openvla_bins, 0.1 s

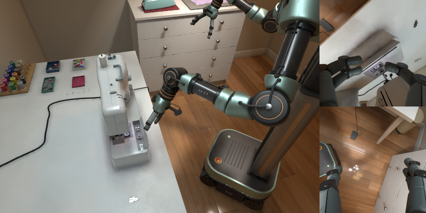R 257 -481 1316, -43 68 59, -61 -70 37, 126, tips 0 -75 146, 12 74 147, -12 74 147. L -39 76 863, -41 77 49, -35 37 -86, 42, tips 0 31 131, 12 -28 130, -12 -27 130. Camera 1540, 0 -70 -71

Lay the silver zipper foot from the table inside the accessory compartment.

128 128 128 128 128 128 255 128 128 128 128 128 128 128 128 128 127 133 118 131 120 113 85 128 128 128 128 128 128 128 128 128
